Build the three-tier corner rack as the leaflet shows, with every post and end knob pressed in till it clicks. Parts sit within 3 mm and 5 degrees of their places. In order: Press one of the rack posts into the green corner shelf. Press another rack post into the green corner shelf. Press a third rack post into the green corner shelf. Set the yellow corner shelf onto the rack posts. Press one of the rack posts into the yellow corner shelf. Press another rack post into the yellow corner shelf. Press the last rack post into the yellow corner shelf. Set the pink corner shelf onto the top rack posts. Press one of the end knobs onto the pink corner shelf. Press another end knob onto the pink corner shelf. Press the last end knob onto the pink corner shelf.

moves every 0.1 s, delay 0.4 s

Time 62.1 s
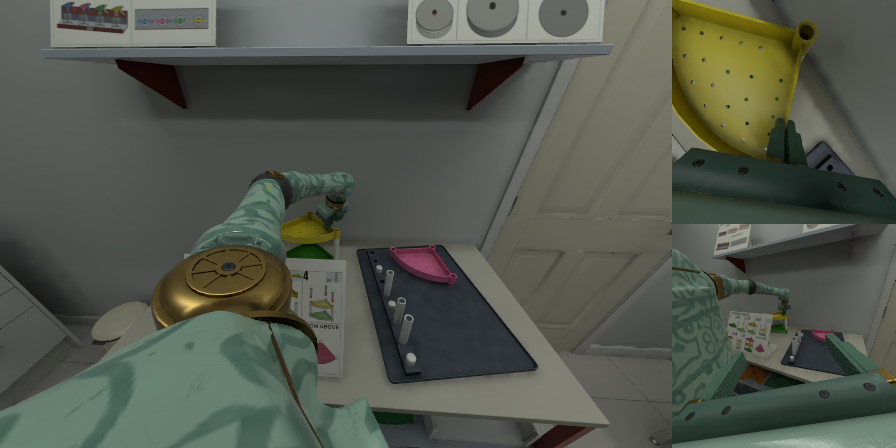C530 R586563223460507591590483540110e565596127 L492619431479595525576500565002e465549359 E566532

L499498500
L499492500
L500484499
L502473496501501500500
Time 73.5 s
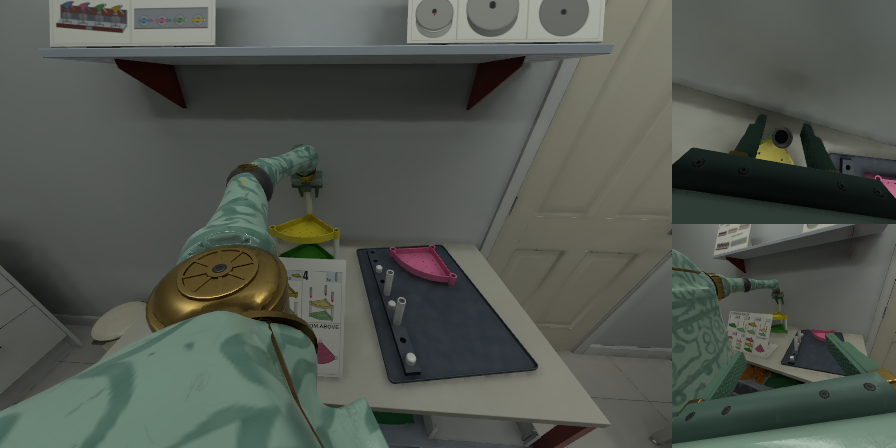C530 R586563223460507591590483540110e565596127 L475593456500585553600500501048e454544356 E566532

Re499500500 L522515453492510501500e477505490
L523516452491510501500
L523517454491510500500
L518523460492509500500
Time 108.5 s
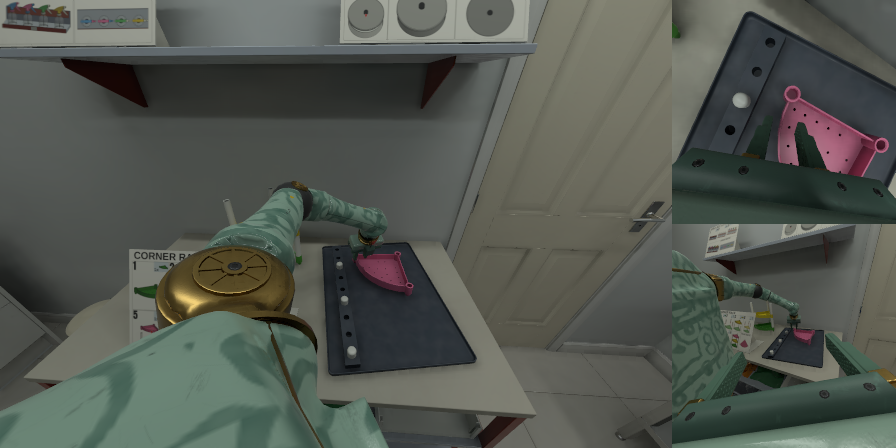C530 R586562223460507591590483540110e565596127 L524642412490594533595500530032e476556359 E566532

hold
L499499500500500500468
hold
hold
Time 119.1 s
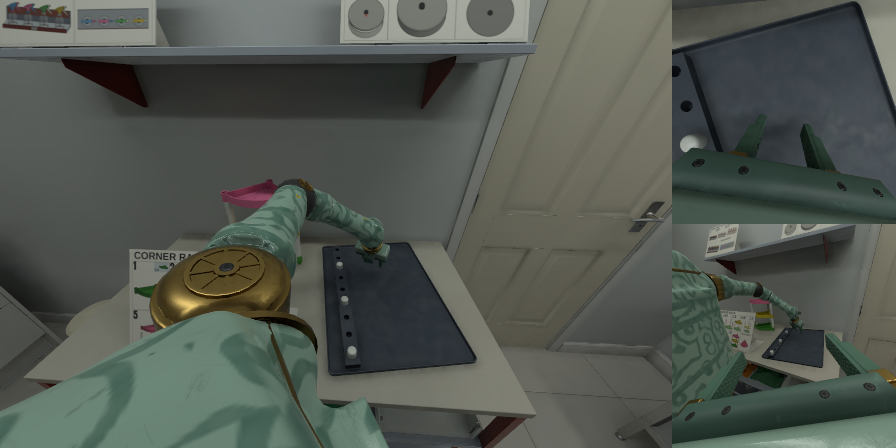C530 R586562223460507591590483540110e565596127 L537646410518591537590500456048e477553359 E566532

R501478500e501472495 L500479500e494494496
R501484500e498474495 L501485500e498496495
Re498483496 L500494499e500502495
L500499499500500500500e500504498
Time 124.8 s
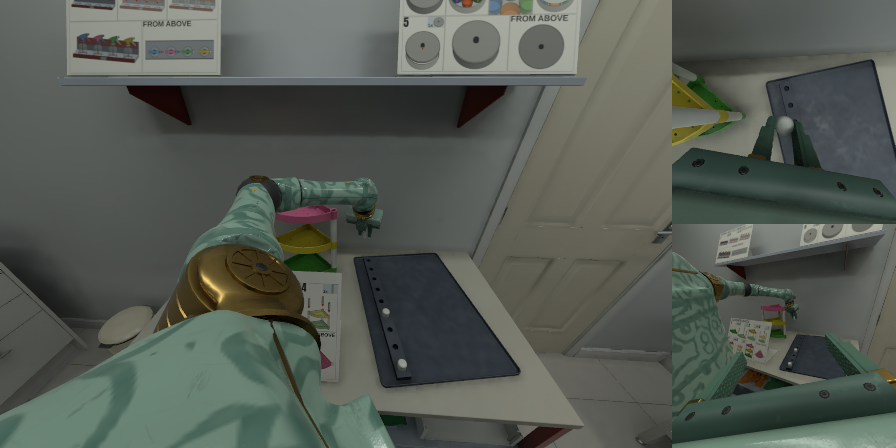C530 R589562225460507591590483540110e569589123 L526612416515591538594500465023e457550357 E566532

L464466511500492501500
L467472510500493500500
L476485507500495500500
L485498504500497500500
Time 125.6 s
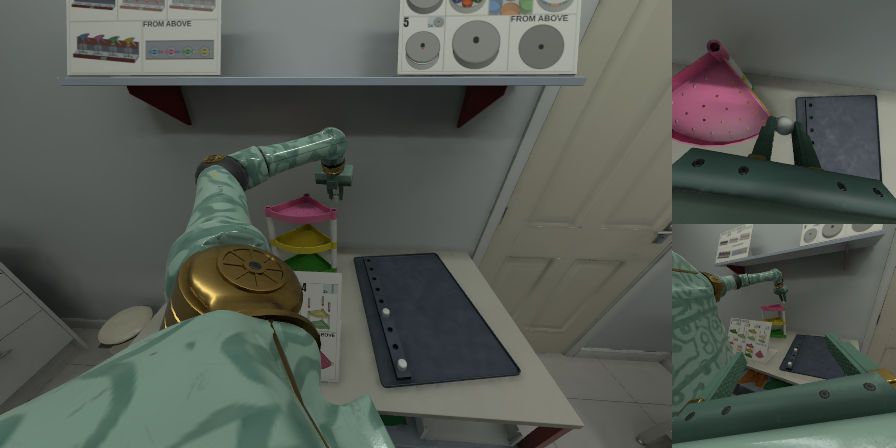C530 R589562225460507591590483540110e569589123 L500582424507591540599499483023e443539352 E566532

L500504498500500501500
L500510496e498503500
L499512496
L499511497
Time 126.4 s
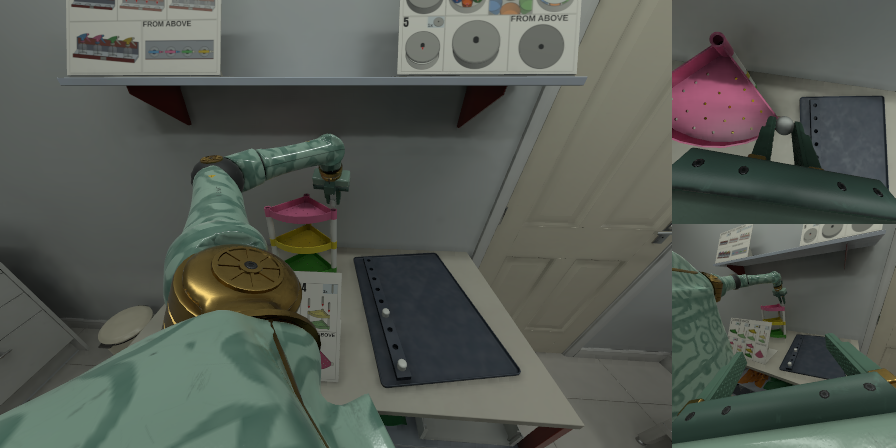C530 R589562225460507591590483540110e569589123 L499587423506591540599500484023e442540352 E566532

L500507500
L500506500
L499506500
L499505501
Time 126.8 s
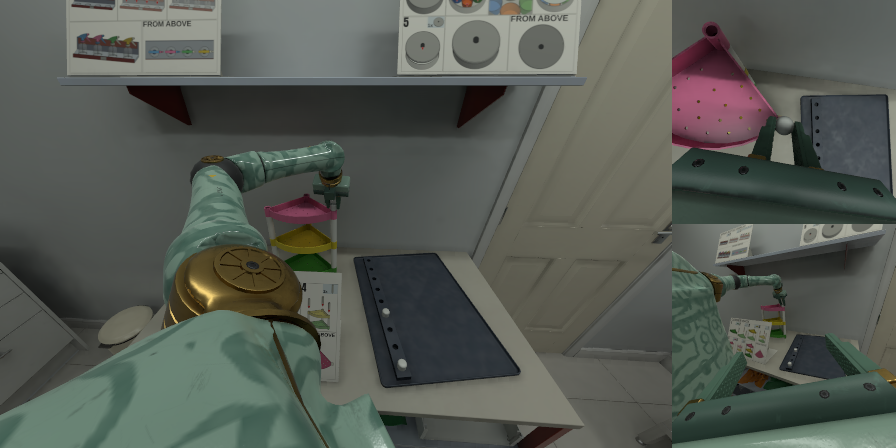C530 R589562225460507591590483540110e569589123 L499592423506591540599500484023e442540352 E566532

L500502501
L500499501
L500497501
L500495500
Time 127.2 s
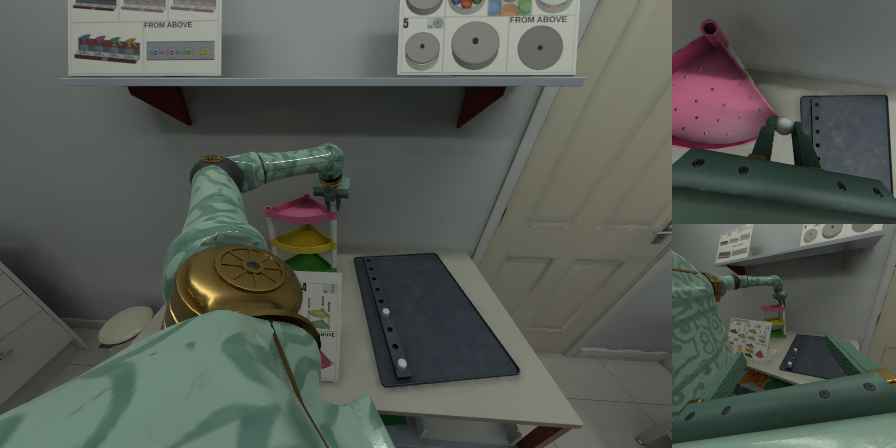C530 R589562225460507592590483540110e569589123 L499592423507591541599500484023e442540352 E566532

hold
hold
L499498500
hold
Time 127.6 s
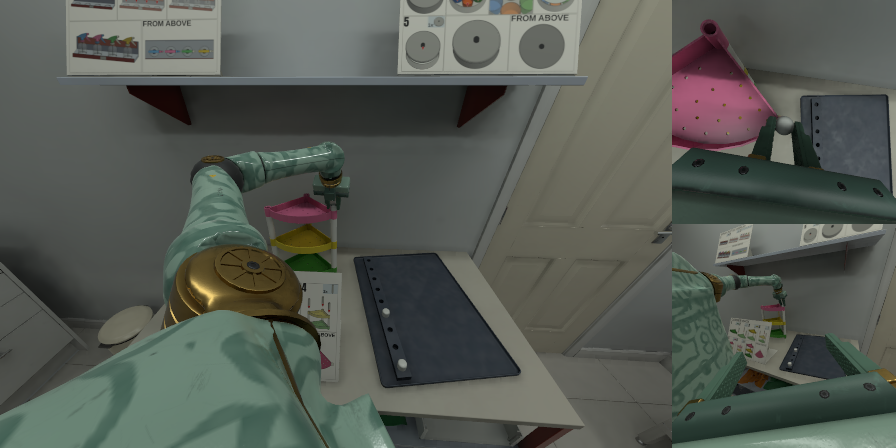C530 R589562225460507591590483540110e569589123 L499591423506592540599500484023e442540352 E566532

hold
L500502499
L500504499501500501524
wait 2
L499500500
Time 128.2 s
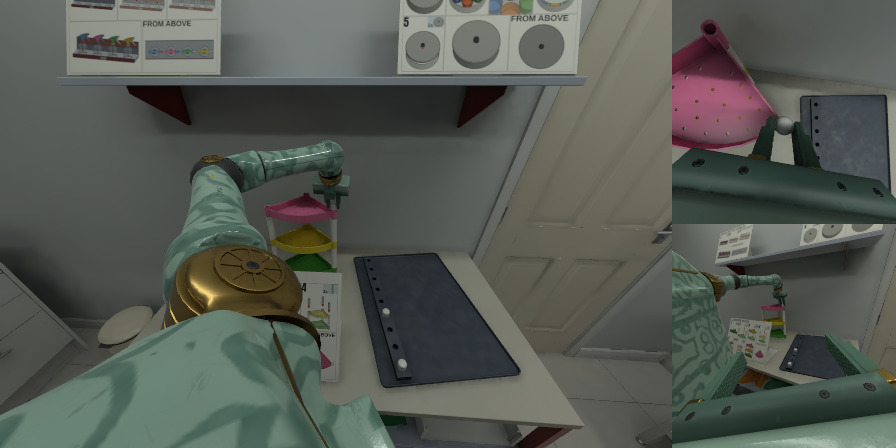C530 R589562225460507591590483540110e569589123 L499591423507591540599500484023e442539352 E566532

L499499500
L500492500
L501484499
L506476495499502500500
L512475488499504500500
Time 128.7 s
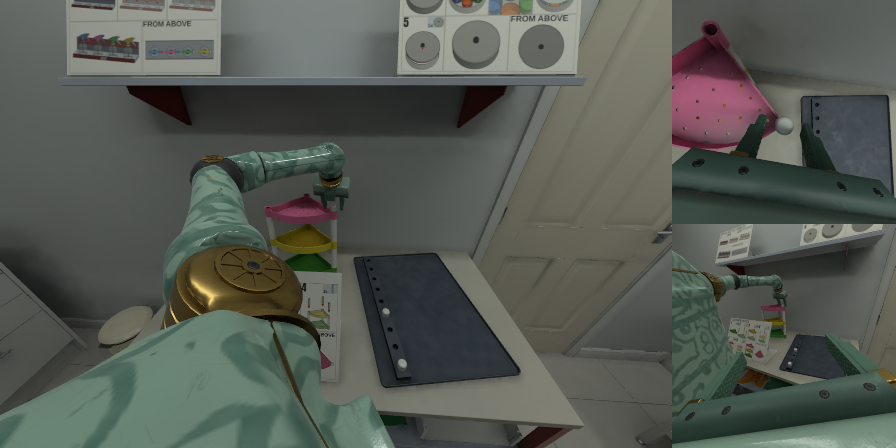C530 R589562225460507591590483540110e569589123 L499592423506591541599501484047e442539352 E566532

L521494479499506500500
L529517472499508500500
L532528469499510500500
L533530468499510501500
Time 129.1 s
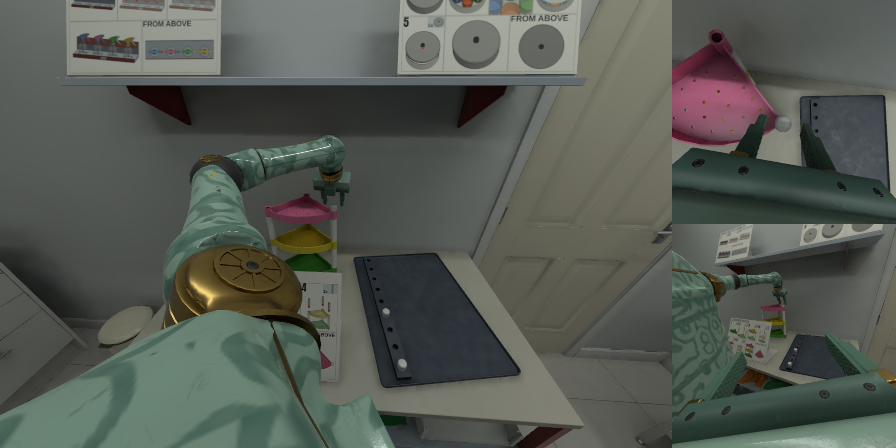C530 R589562225460507591590483540110e569589123 L500584422507591540598500482047e442539352 E566532

L532530468499510501500
L531530468499510500500
L530530467499510500500
L528530465499510500500
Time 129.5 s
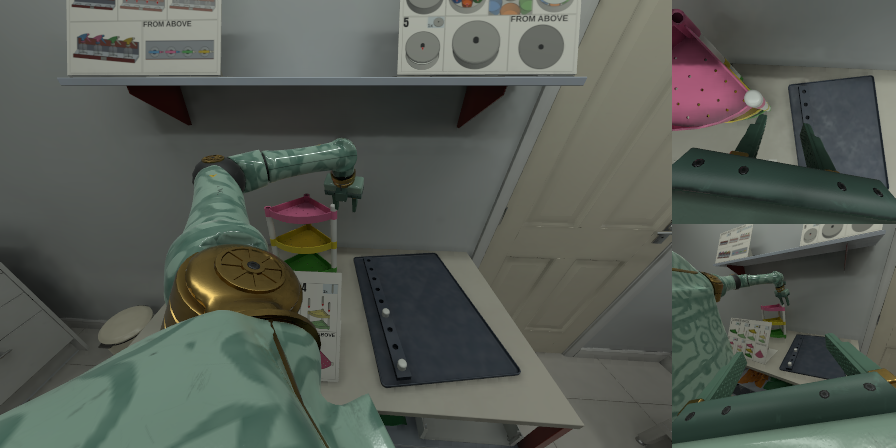C530 R589562225460507591590483540110e569589123 L513591409511592538595501470047e444540353 E566532

L526530464499510500500
L524530462499510500500
L522530461499510500500
L520530460499510500500
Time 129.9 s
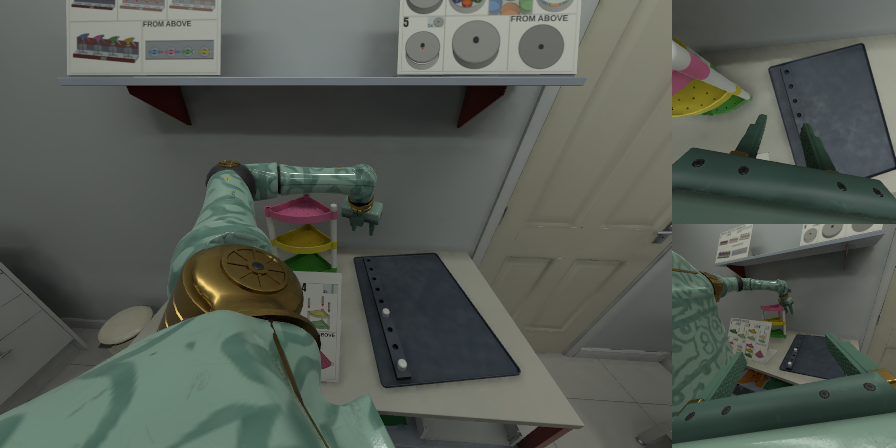C530 R589562225460507591590483540110e569589123 L524603397515592535591501458047e448543355 E566532

L517531459499510500500
L515531458499510500500
L512530457499510500500e515513502
L510530456499510500500e516515501
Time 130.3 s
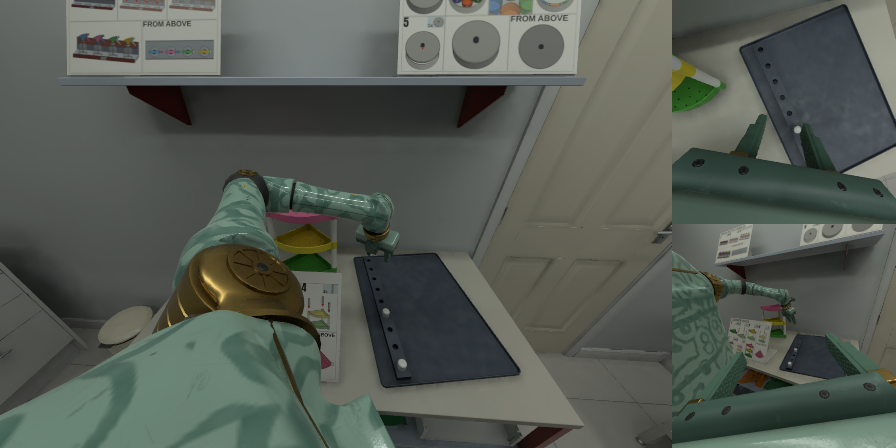C530 R589562225460507591590483540110e569589123 L535616381520593532584501445047e454549356 E566532

L508528456499510500500
L506530455499510501500
L506529455499510500500
L507530455499510500500
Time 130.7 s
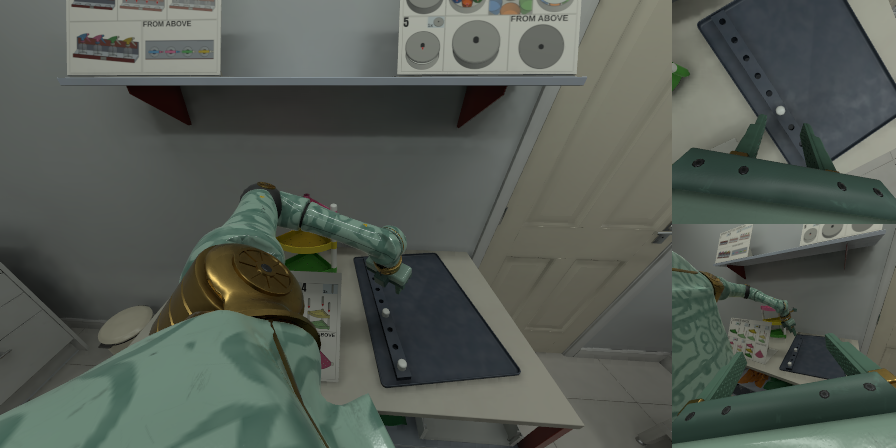C530 R589562225460507591590483540110e569589123 L541629363523593528575501434047e460555357 E566532

L506528458499509500500
L505526463499508500500
L503522475500506500500
L501517488
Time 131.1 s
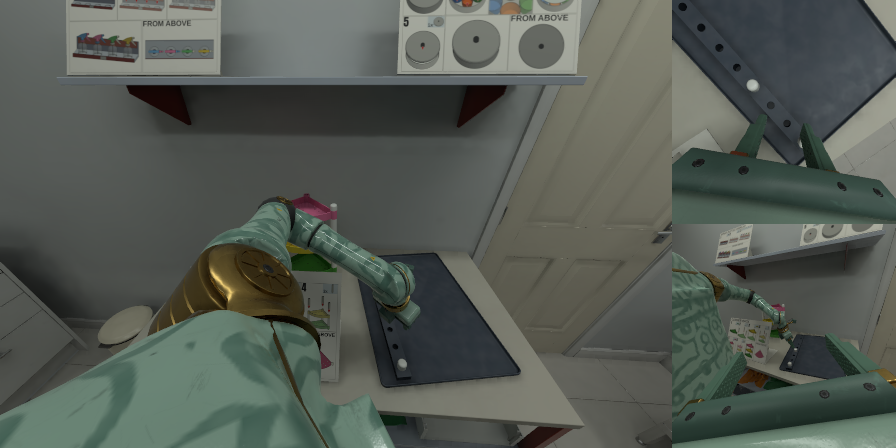C530 R589562225460507591590483540110e569588123 L545642343527594523564500423047e467564357 E566532

L500510496500501500500
hold
hold
hold
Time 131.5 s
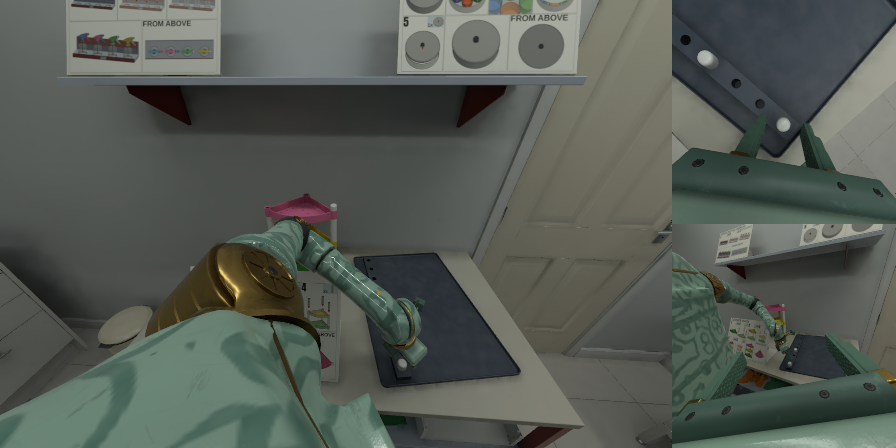C530 R589562225460507591590483540110e569588123 L547654328529594519555500416047e474576353 E566532

hold
Le502497501
Le507491504
Le511486506
L500499500e513484506
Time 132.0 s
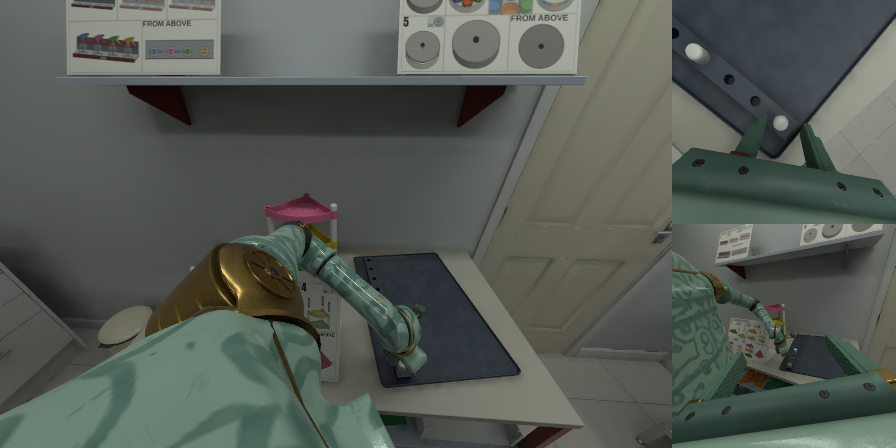C530 R589562225460507591590483540110e569588123 L547656327529594519554500416047e474576353 E566532

Le514484505
Le513484505
Le515483504
Le516484503
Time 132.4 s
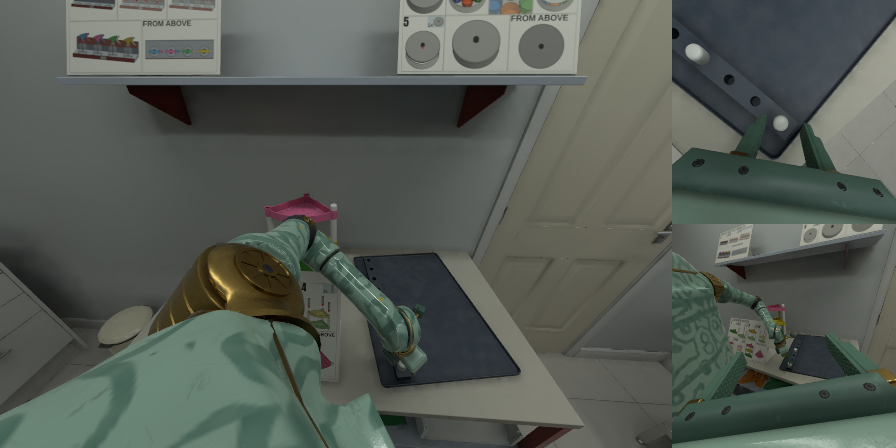C530 R589562225460507591590483540110e569588123 L547656327529594519554500416047e479571355 E566532

Le518482503
Le519482502
Le515485501
L500499500
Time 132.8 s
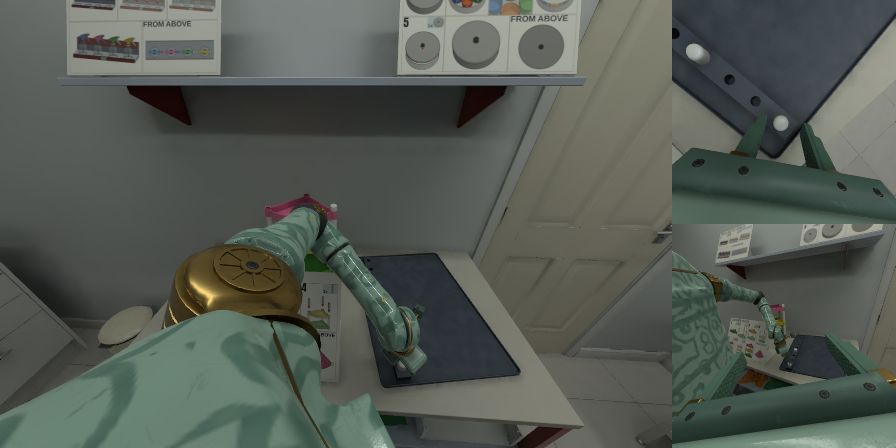C530 R589562225460507591590483540110e569589123 L547656327529594519554500416047e485565357 E566532

hold
hold
hold
L500504500
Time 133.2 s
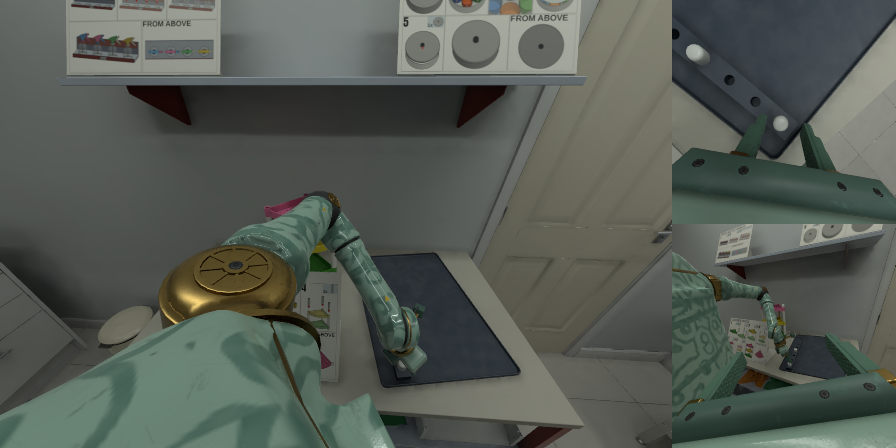C530 R589562225460507591590483540110e569589123 L547656327529594519554500416047e490559357 E566532

L499510500
L498516501e497513498
L497519500499500500500
L497517500
L499512500
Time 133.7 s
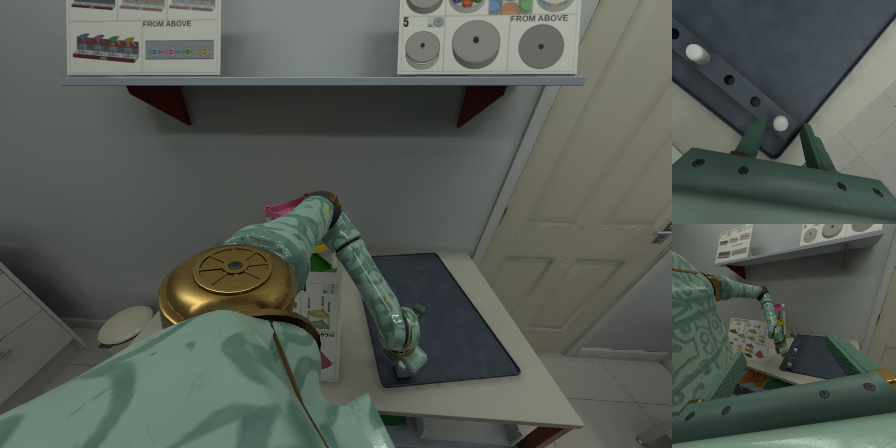C530 R589562225460507591590483540110e569589123 L547657327529594519554500416047e491559357 E566532

L500506500
L500502500
hold
L499499500500500500460
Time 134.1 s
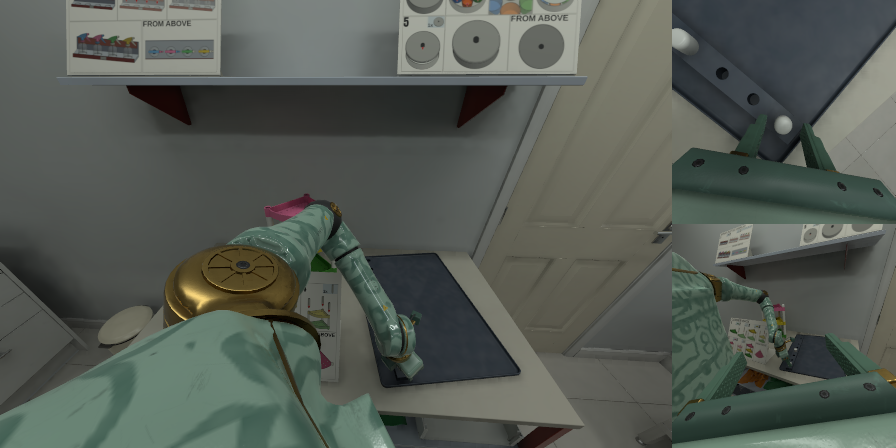C530 R589562225460507591590483540110e569588123 L546664327529594518554500416047e491565356 E566532

L500499500500500500460
L500500500500500500460
L500500500500501500490
L499498500500500500490
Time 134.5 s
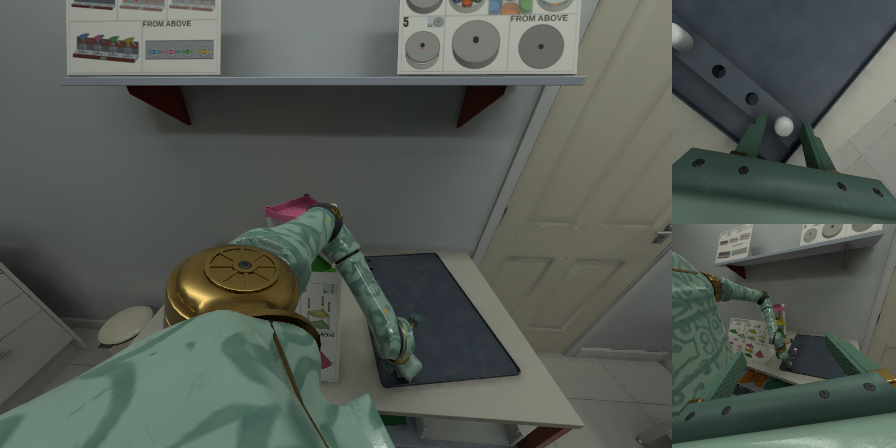C530 R589562225460507591590483540110e569589123 L546666327529594518554500416047e491566355 E566532

L500491500500500500490
L500483500
L500473499
L500465500
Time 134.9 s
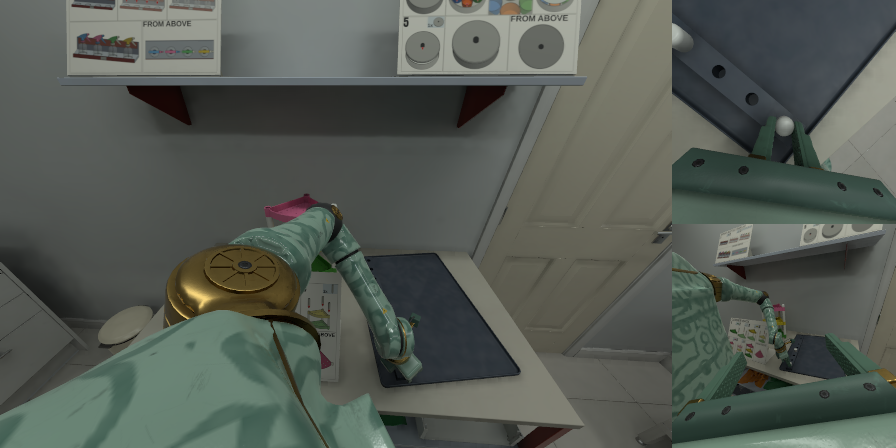C530 R589562225460507591590483540110e569589123 L546666328529594518554500416023e491565355 E566532

L500462501500499500500e488479506
L499461502e487479505
L497460504500498500500e483478505
L495460507500497500500
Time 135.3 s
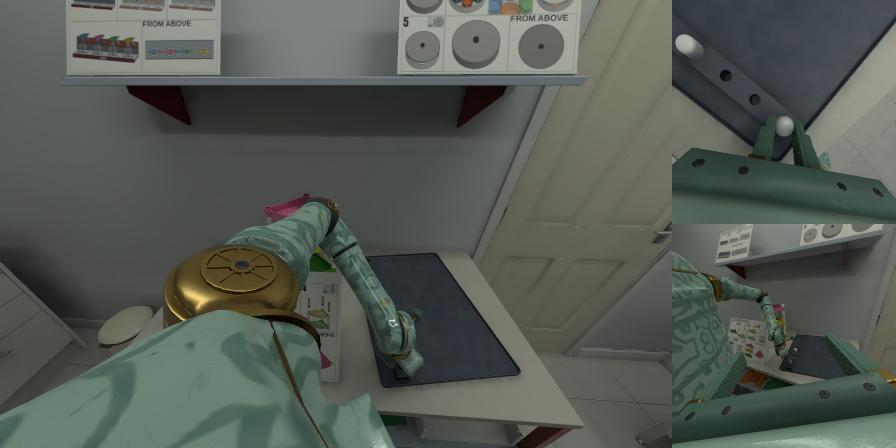C530 R589562225460507591590483540110e569589123 L546658327529594518554499416023e489562357 E566532

L493459511500496500500
L491459515500496501500
L488460519500495501500
L485461523500493500500
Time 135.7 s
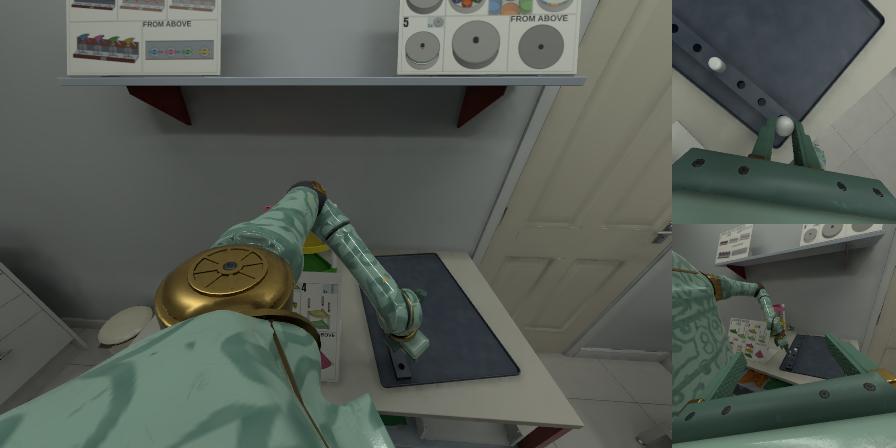C530 R589562225460507591590483540110e569589123 L546642329529594518555499416023e482553359 E566532

L482464528500491500500
L479466532500490501500
L476469536500490501500
L475472539500489500500
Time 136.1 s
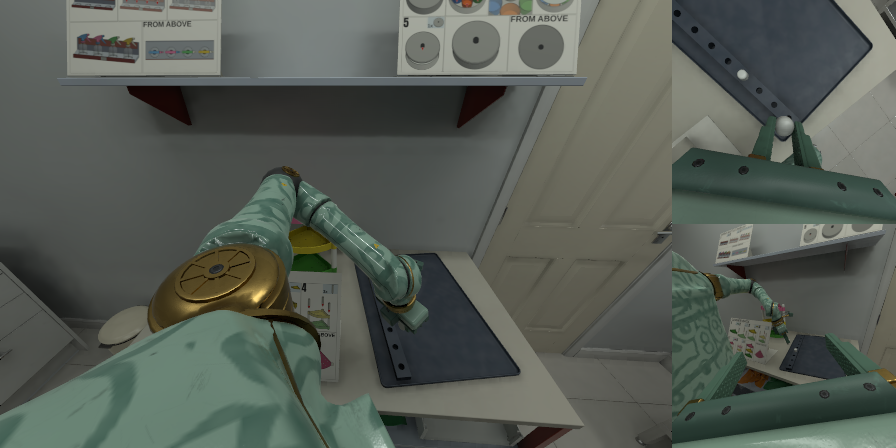C530 R589562225460507591590483540110e569589123 L541622336528594520560499420023e464546359 E566532

L473474541500488500500
L471474543501487501500e472508486
L470476543501487501500e476510487
L469477543500487501500e479509488
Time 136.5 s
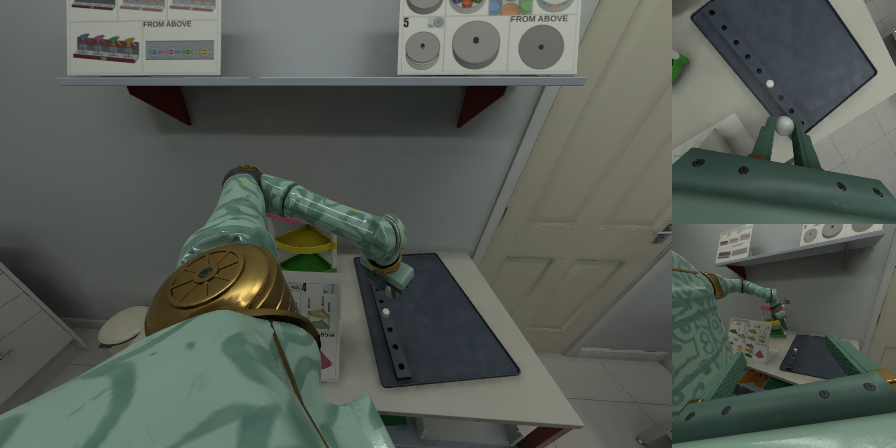C530 R589562225460507591590483540110e569589123 L533609348525594523569499428023e451546356 E566532

L466479542500487501500
L464481541500487501500
L463483540501486500500
L461483539501486500500e489506491
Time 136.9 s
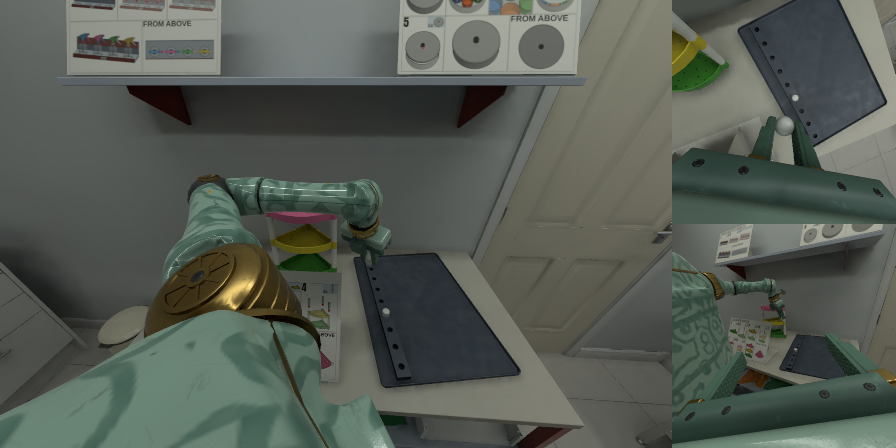C530 R589562225460507591590483540110e569589123 L521598365521594527581499441023e437549349 E566532

L459485537500486501500e490506492
L457488536500486501500e493503494
L455490535501486501500e493503494
L454492533501486501500e493502494
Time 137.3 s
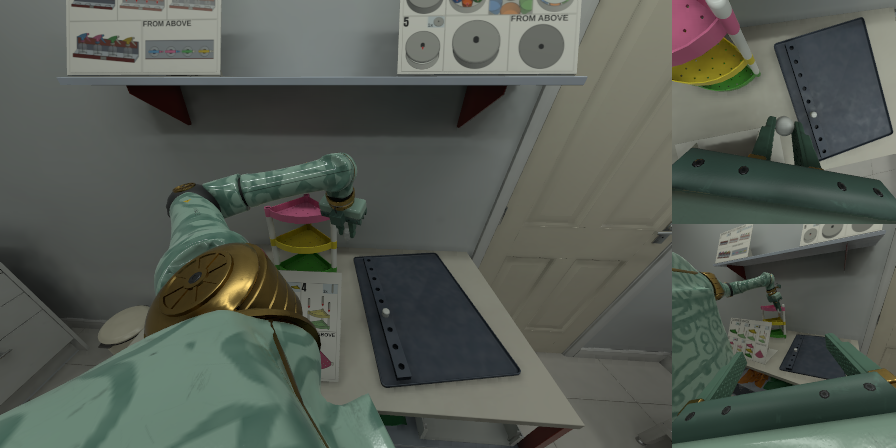C530 R589562225460507591590483540110e569588123 L505589385515594531592499460023e429552344 E566532

L452494532500486501500e495504495
L451495530500486501500
L450497529501486501500
L450498528501486501500
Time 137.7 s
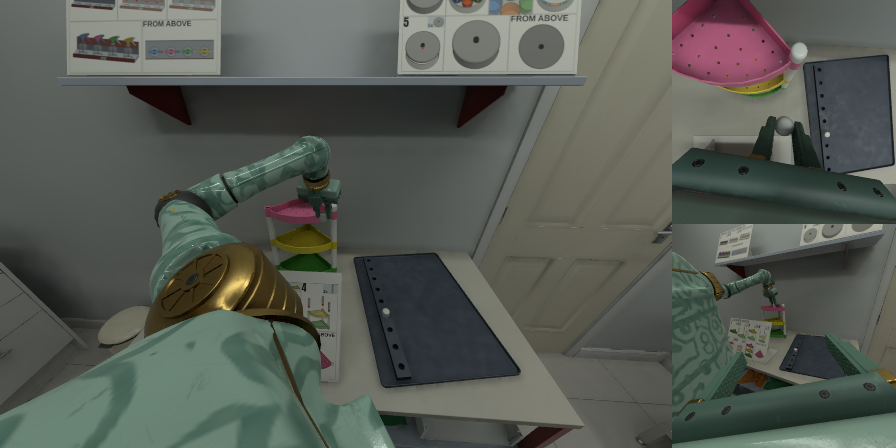C530 R589562225460507591590483540110e569589123 L489584398509594533597499476023e426553341 E566532

L450498527501486501500e501503500
L450498527501486501500
L453498526501487501500
L457499524501488501500
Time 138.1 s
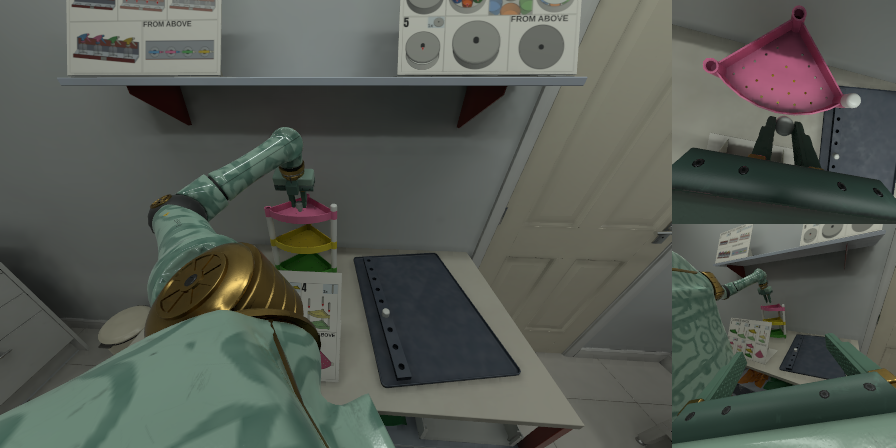C530 R589562225460507591590483540110e569589123 L469582412502594533600499496023e425554340 E566532

L469504516501491501500
L484509508
L493507503501498501500
hold
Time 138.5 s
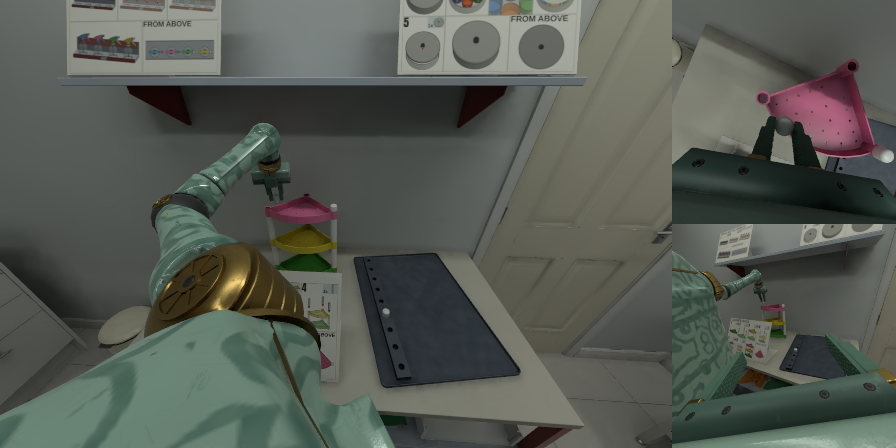C530 R589562225460507592590483540110e569589123 L446581425495594533598499518023e427553342 E566532

hold
hold
L500506501
L500511502
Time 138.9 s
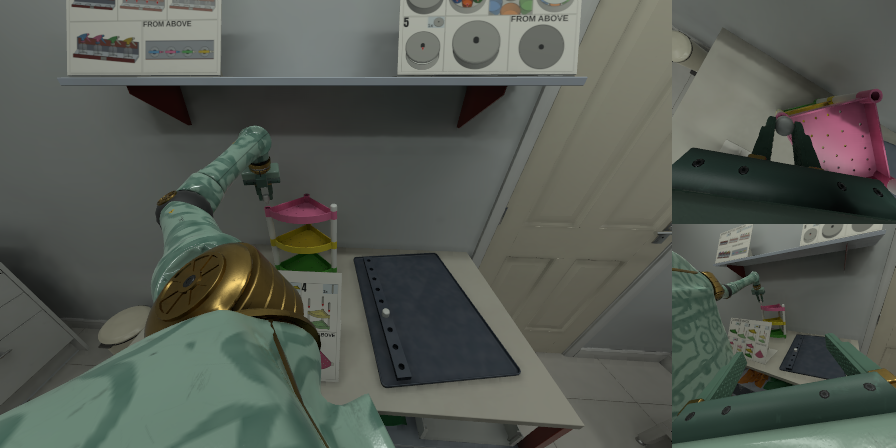C530 R589562225460507591590483540110e569589123 L439584428492594533597500524023e427553342 E566532

L500512501e500504500
L500511500e500507499
L500510500
L500509500
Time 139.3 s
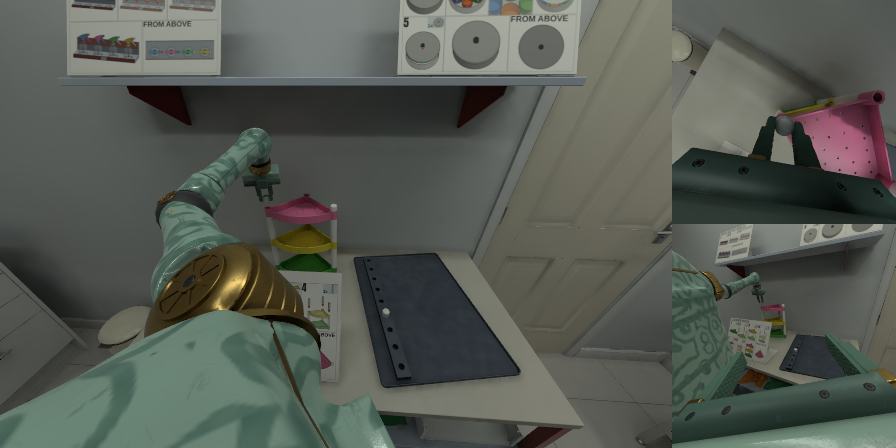C530 R589562225460507591590483540110e569589123 L439586428492594533597500525023e427553342 E566532

L500508500
L500507500
hold
hold
